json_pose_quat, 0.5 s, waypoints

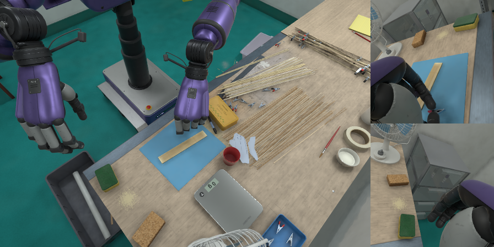R 692 -608 230, 3 9 -100, 79 -62 -3, 88, tips 26 25 218, 37 139 219, 7 139 219, -22 140 212, -48 143 191. L 827 -248 32, -4 -4 -100, -63 78 0, 0, tips 27 -65 196, 31 -99 198, 11 -79 109, -17 -75 98, -39 -73 89. Camera 1225 -600 866, -40 37 -84, 67 74 0
{"right": {"position": [0.692, -0.608, 0.230], "rotation": [0.033, -0.899, -0.436, -0.032], "gripper": 0.088, "thumb": [0.026, 0.025, 0.218], "index": [0.037, 0.139, 0.219], "middle": [0.007, 0.139, 0.219], "ring": [-0.022, 0.140, 0.212], "little": [-0.048, 0.143, 0.191]}, "left": {"position": [0.827, -0.248, 0.032], "rotation": [0.023, 0.331, -0.943, 0.011], "gripper": 0.000, "thumb": [0.027, -0.065, 0.196], "index": [0.031, -0.099, 0.198], "middle": [0.011, -0.079, 0.109], "ring": [-0.017, -0.075, 0.098], "little": [-0.039, -0.073, 0.089]}}

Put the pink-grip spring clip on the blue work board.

{"right": {"rotation": [0.034, -0.899, -0.436, -0.032]}, "left": {"position": [0.827, -0.252, 0.006], "rotation": [0.019, 0.333, -0.943, 0.022], "thumb": [0.028, -0.070, 0.194], "index": [0.032, -0.094, 0.196], "ring": [-0.018, -0.075, 0.097], "little": [-0.037, -0.072, 0.089]}}
